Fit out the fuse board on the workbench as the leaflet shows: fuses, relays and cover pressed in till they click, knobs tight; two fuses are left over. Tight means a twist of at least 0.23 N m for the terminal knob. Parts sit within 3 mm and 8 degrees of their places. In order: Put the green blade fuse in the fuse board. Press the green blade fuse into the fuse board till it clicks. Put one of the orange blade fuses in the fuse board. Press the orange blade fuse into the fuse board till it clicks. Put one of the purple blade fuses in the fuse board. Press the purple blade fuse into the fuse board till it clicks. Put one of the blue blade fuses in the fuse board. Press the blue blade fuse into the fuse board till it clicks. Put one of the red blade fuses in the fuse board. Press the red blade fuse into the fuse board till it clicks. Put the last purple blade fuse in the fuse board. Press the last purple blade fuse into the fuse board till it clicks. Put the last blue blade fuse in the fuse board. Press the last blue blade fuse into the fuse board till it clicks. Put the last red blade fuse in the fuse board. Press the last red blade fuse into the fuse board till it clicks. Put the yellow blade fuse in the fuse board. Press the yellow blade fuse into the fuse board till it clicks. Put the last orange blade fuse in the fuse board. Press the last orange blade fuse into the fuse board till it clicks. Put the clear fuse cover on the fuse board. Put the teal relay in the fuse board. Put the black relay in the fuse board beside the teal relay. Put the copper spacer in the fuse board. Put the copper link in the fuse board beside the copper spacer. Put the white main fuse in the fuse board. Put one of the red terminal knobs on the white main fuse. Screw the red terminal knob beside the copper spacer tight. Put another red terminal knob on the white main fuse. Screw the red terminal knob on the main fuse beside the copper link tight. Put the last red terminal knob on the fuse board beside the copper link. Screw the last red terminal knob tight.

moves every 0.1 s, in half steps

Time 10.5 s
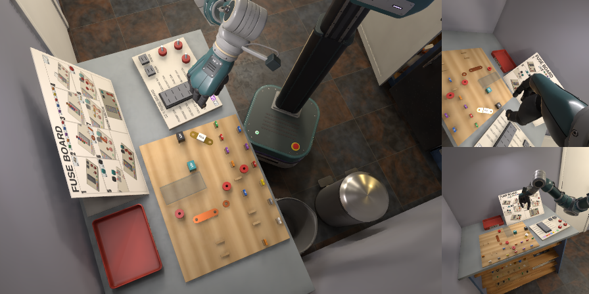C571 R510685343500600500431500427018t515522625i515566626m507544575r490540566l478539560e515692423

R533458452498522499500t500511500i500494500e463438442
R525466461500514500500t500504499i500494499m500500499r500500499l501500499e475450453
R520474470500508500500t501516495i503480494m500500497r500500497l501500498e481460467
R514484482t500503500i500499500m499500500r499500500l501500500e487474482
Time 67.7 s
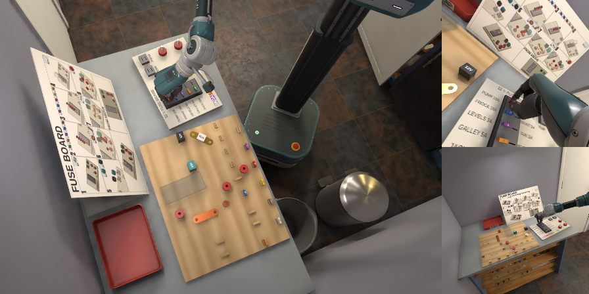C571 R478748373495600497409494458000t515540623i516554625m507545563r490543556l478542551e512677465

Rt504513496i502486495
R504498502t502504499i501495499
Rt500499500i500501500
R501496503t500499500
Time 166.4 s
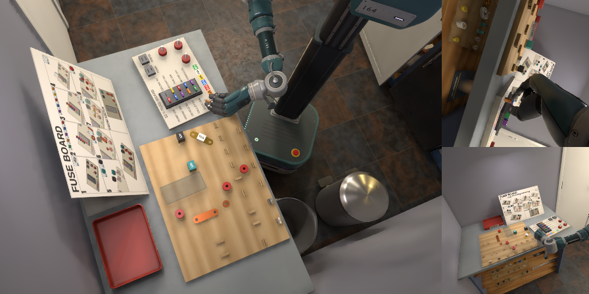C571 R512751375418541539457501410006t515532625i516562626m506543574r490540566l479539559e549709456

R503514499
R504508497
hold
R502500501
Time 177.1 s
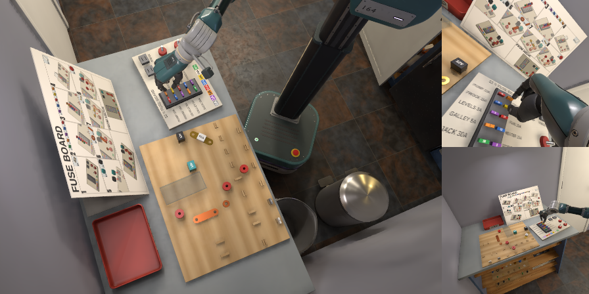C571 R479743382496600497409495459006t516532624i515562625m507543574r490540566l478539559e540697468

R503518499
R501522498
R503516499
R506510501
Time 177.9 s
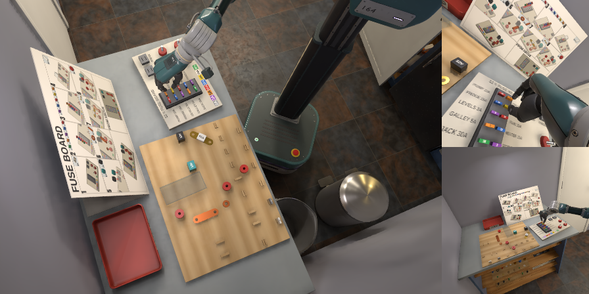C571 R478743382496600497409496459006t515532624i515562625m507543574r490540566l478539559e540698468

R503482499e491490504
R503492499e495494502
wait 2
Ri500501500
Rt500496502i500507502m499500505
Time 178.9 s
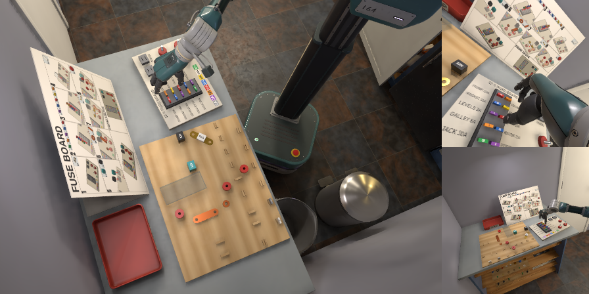C571 R478741382496600497409496459065t515502626i519595627m504568618r490540566l478539559e539696469

Ri504511497m502537507
Rm501517500
hold
hold
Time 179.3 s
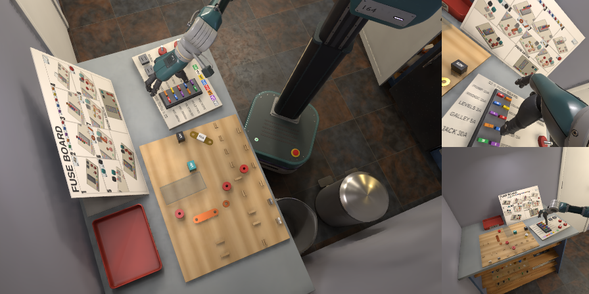C571 R478741382496600497409496459096t515488623i523606624m506606625r490540566l478539559e539696469

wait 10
R503496499t500502501i501499500m500499500
R503486499t500510501i501494501m500493500
R503474495500496500500t500509501i500489501m500488500
R506470476500484500500i500493500m500488500
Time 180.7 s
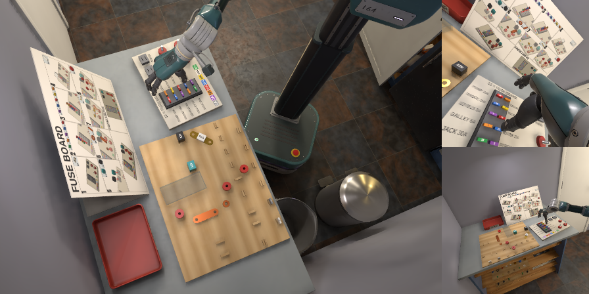C571 R479738381497600497409496458088t515496624i524599625m506599625r490540566l478539559e538695469

R509474455500474500500t500505500i500495500m501495500
R512484438500466500500i500499500
R514492430500464500500t501511501i500495501m500496500r500500499l501500499
R515496428500464500500t500504500i500497500m500498500r501500500l501500500e448478471
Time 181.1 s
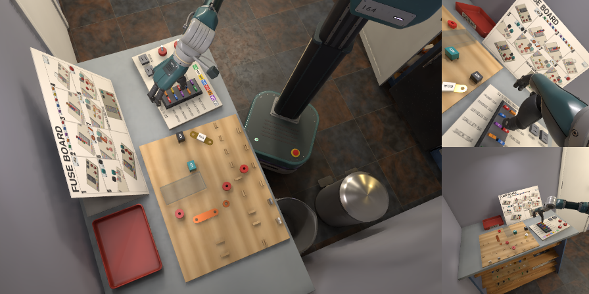C571 R481735369497600497421496439076t515503625i524594625m507593625r490540566l478539559e529692465

R517498429500464500500t500498500i500499500m500499500
R516500431500462500500r500500501
R517500429500462500500t500497500
R517498429500462500500
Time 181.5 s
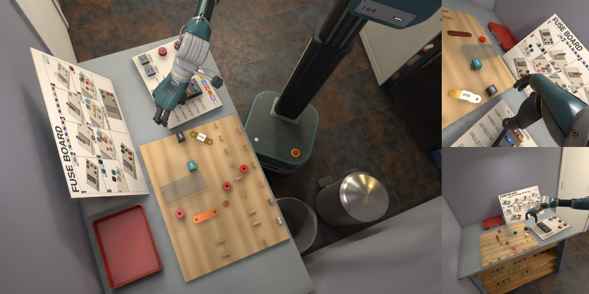C571 R484735354498600497440496420076t515502625i524592625m506592625r490540566l479539559e518687456

R517498429498464499500
R517498429498464499500
R517498429499464502500
R517498429499462502500
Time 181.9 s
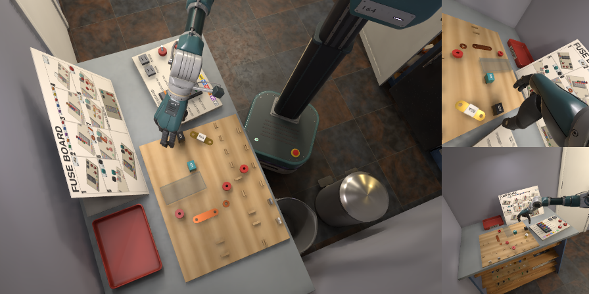C571 R486735339499600497463496407076t515502625i524592625m506592625r490540566l479539559e511684444

R518498430498462499500
R517496429498462499500
R517498429500464500500
R518498430500464500500
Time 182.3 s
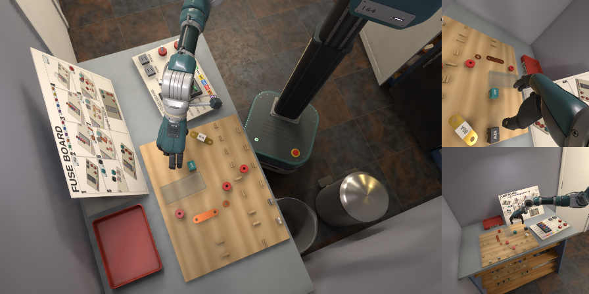C571 R489735324500600497489497401076t515502625i524592625m506592625r490540566l479539559e508685430

R518498430498462499500
R518498430498462499500
R517504432499464502500
R515518440499464502500
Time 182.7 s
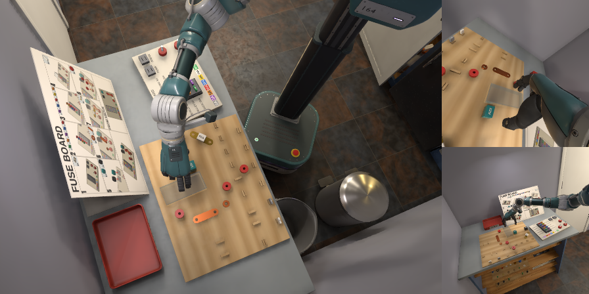C571 R492736309501600497516497401076t515502625i524592625m506592625r490540566l479539559e510688412

R514534451500464500500
R509542471500466500500
R505544487499472502500
R503538499499484502500
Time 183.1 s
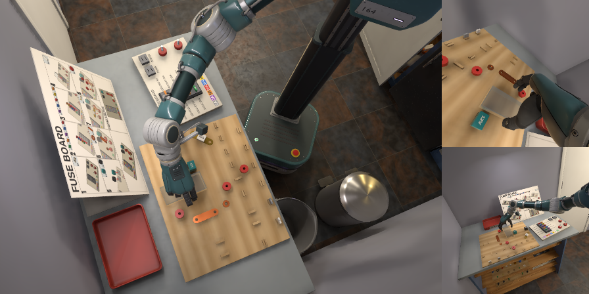C571 R494745302502600497539497408076t515502625i524592625m506592625r490540566l479539559e514689398

R503526502499492502500
R503512504
hold
hold
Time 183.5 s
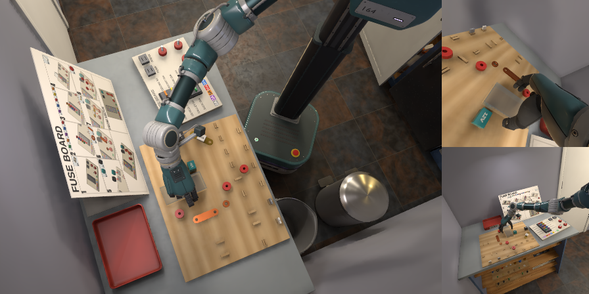C571 R494748302501600497542497409076t515502625i524592625m506592625r490540566l479539559e515689396

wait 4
R503496504
hold
hold
hold
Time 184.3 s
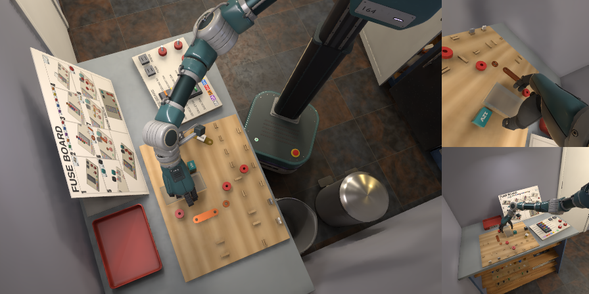C571 R494748302501600497542497409076t515502625i524592625m506592625r490540566l479539559e515689397

R502508501498504499500
R498516499498506499500
R498524499501506498500
R497524498500506500500
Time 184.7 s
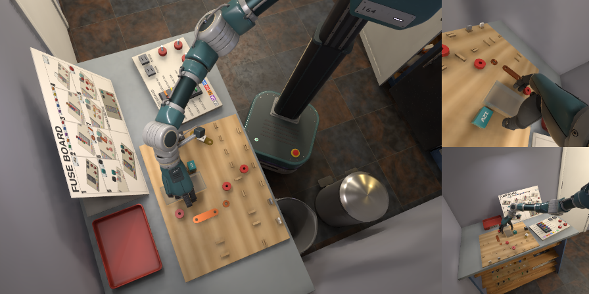C571 R493751302502600497539496408076t515502625i524592625m506592625r490540566l479539559e516690396

R498520499500506500500
R500512500
R502504501
hold
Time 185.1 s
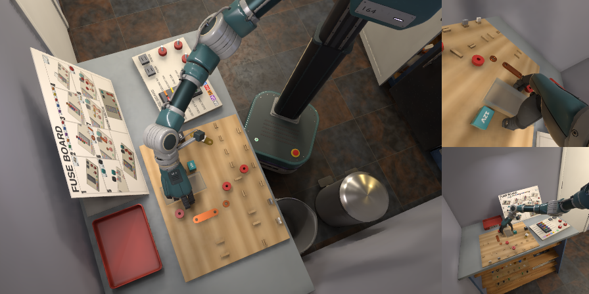C571 R492755301502600497536496407076t515501625i524592625m506592625r490540566l479539559e517691394

hold
hold
hold
Rt500504500i500495500m500495500
hold
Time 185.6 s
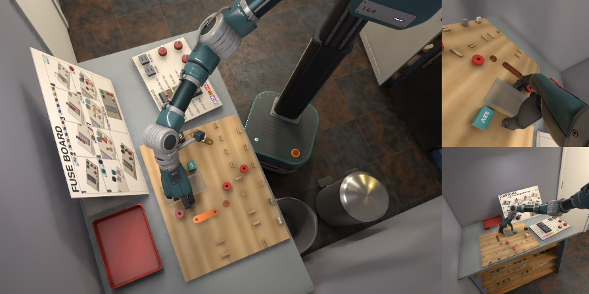C571 R492755301502600497536497407075t515501625i524591625m506591625r490540566l479539559e517691394

Rt500505500i500496500m500495500
Ri500495500m500495500
Rt499505500m500495500
Rt499506500i500495500m500495500
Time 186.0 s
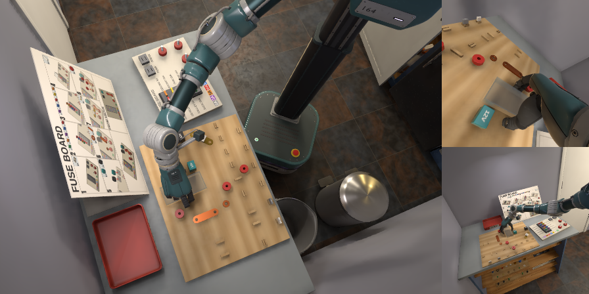C571 R492755302502600497536497407067t516502624i524585625m506584625r490540566l479539559e517691394

Ri500495500m500495500
Rt500506500i500495500m500495500
Rt500506500i500495500m500495500
Rt500506500i500495500m500495500
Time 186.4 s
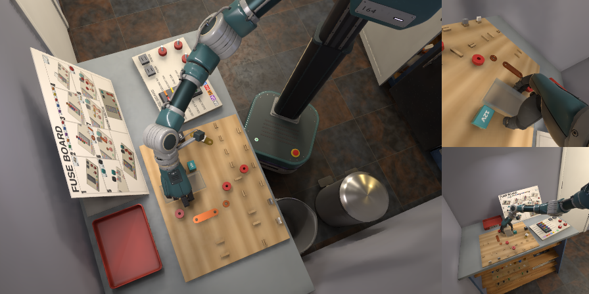C571 R492755302502600497536497407059t515505624i524579626m506578625r490540566l479539559e517691394

Rt500507500i500495500m500495500
Rt500502500i500495500m500501500
Rt500515500i500495499m500495499r500500499l500500499
Rt501529498i499489498m500489497r500500497l500500497
Rt502540493i498485496m499484495
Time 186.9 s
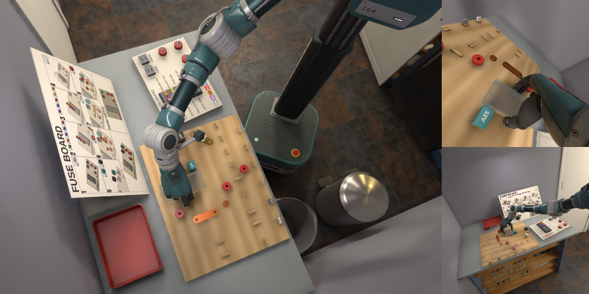C571 R492755301502600497536497407054t515506624i524575625m507575625r490540565l479539558e517691394

Ri498485496r500500497l501500497
R504494500t503539492i498483496m499483495r500500497
R504480500r500500497l501501498
R503460504t503537492r500500497l500500498
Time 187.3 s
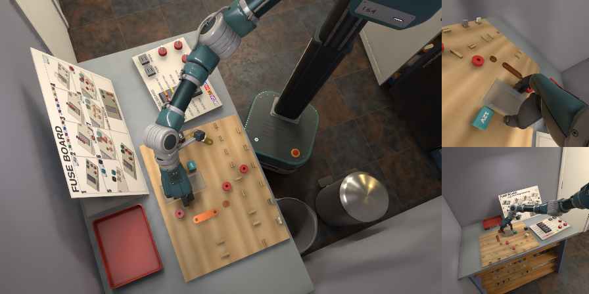C571 R492753301502600497537497407053t515508624i523576625m506576625r490540561l479539555e517691395

R502438505499498502500
R501426519i499482496r500501497l500500498
R498422545500496500500
R497440574500496500500
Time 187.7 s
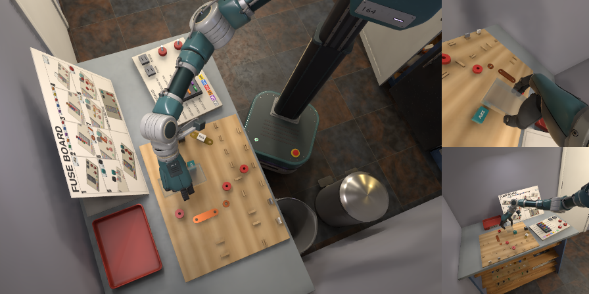C571 R492739305501600497538497408053t516508624i524576625m506576625r490541558l479540553e511688403

R497468599t502537493r500501498l500501499
R498490614500496500500
R496500617
R496502614500496500500r499502499l500501499
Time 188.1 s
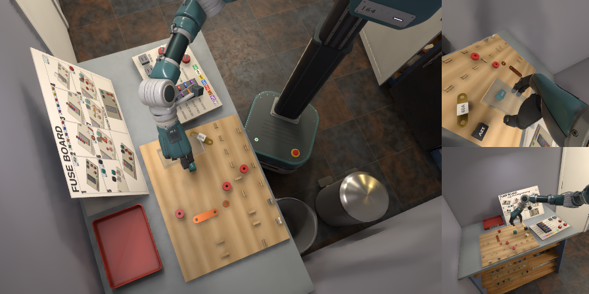C571 R490735327500600496541496409053t515508624i524575625m506576625r490541556l478541552e506684426

R497502615501496498500
R496500614501496498500
R497500613500496500500
R497500608500496500500e522480588
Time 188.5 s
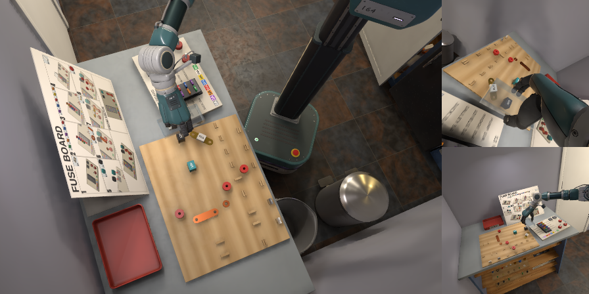C571 R489735351500600496543496410053t515508624i524575625m506576625r490543556l478542551e505674448

R498500611500496500500e539504581
R497502608e547512576
R497502599502498501500
R499506584502496501500
